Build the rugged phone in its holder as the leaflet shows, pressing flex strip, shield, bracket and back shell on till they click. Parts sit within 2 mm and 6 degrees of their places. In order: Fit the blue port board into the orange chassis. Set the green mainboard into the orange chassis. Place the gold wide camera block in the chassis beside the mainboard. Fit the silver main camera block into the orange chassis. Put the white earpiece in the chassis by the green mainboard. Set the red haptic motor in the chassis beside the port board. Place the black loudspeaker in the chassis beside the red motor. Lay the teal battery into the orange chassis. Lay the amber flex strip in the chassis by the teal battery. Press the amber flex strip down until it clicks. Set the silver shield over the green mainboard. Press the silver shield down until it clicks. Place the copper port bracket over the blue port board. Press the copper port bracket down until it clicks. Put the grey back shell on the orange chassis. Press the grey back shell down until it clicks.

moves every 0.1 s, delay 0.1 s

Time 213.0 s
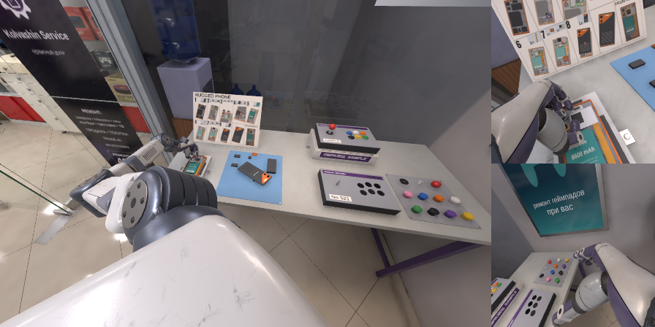C546 R617564265518557580598493482096t515488623i521606624m504606625r487607622l472604602e614562158 L435656411535593496490499400014t517474608i517432608m507456574r490460567l479461560e404593310 E557546

L545500507500478501500t500502499e514521500
L550499509500475500500e524531504
L554499511501472500500
L557500511501470501500
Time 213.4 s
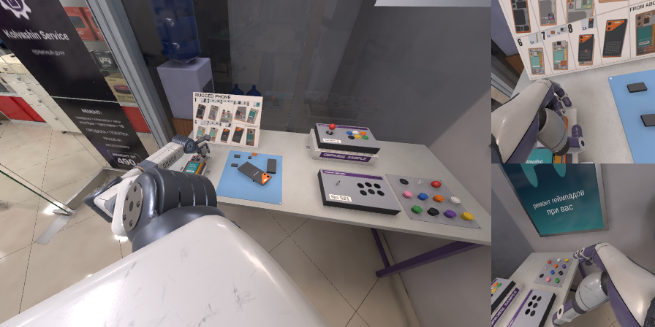C546 R617564265518557580598493482096t515488623i521606624m504606625r487607622l472604602e613562158 L454656415535594507523499403021t517478607i517428608m507456574r490460567l479461560e413605311 E557546

L558499512500470501500
L558499512500470501500
L558499511500470501500e566523530
L559499511500470501500e572516531
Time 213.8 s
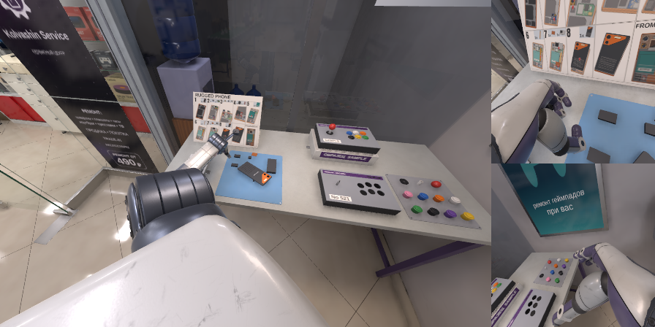C546 R617564265518557580598493482096t515488623i521606624m504606625r487607622l472604602e613562158 L478656420528594521561500421021t517478607i517428608m507456574r490460567l479461560e438619321 E557546

L560500511500469500500e580509530
L559501511500470500500
L560502511499470501500
L551507509499476501500
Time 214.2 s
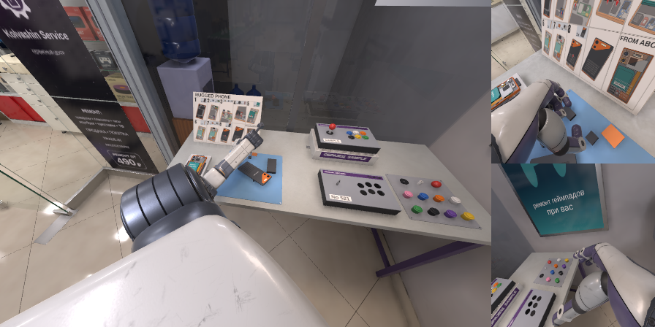C546 R617564265518557580598493482096t515488623i521606624m504606625r487607622l472604602e613562158 L502656425516594531589500455021t517478607i517428608m507456574r490460567l479461560e473620333 E557546

L534517506500485500500
L515520503501492500500
L504512501
hold
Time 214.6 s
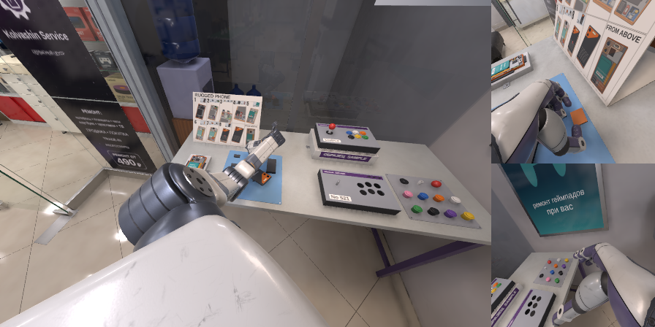C546 R617564265518557580598493482096t515488623i521606624m504606625r487607622l472604602e613562158 L514662427508594533597500474021t517478607i517428608m507456574r490460567l479461560e487615335 E557546

hold
hold
L497507503
L494513505499500500500
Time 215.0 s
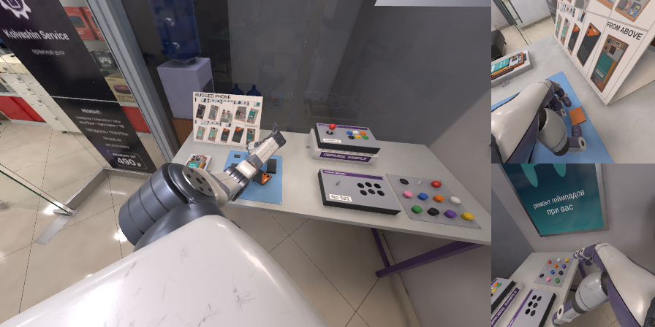C546 R617564265518557580598493482096t515488623i521606624m504606625r487607622l472604602e613562158 L514663427509594534597500474021t517478607i517428608m507456574r490460567l479461560e487615336 E557546

L494515505
L497513503
L500507501
L501502500
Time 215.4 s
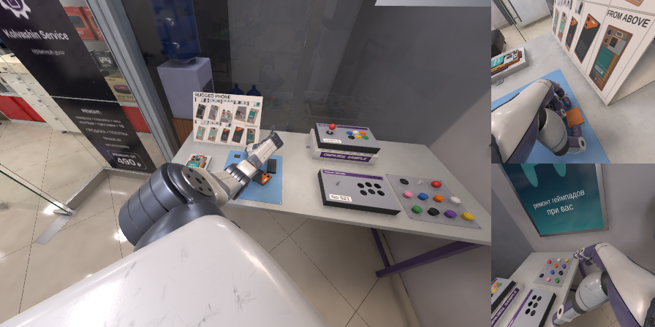C546 R617564265518557580598493482096t515488623i521606624m504606625r487607622l472604602e613562157 L512669429509594533597500474021t517478607i517428608m507456574r490460567l479461560e488614336 E557546

hold
Lt500495500i500505500
hold
Li501505500
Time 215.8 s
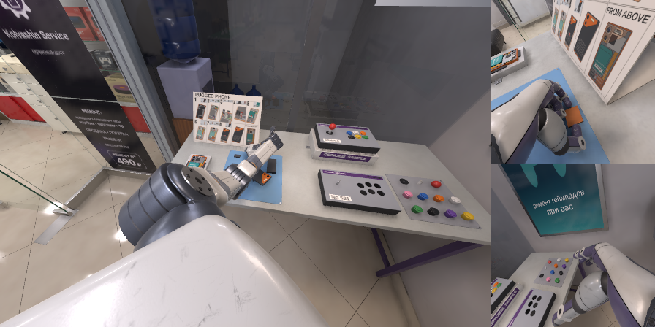C546 R617564265518557580598493482096t515488623i521606624m504606625r487607622l472604602e613562158 L512669429509594533597500474016t517475607i517431608m507456574r490460567l479461560e488614336 E557546

Li501505500
Lt500502499i500502499r500500499l500500499
Lt500499498i500504498m500500497r500500497l500500497
L500501500l501500497
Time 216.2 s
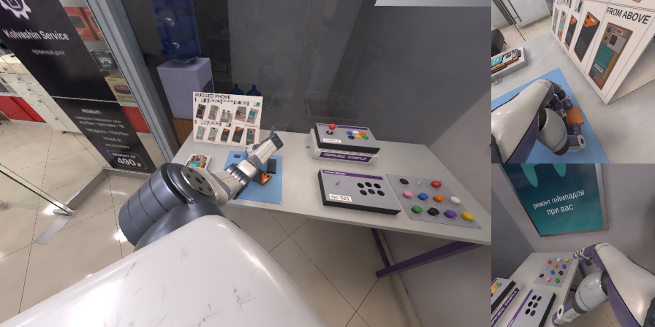C546 R617564265518557580598493482096t515488623i521606624m504606625r487607622l472604602e613562158 L512668429509594533597500474016t517476607i517433608m507456574r490460565l478461559e488614336 E557546

Lt500495499i500503499m500500497r500500497
Li501504499m500500497r500500497l501499497
Lm500500497
Lm500500497r500500497
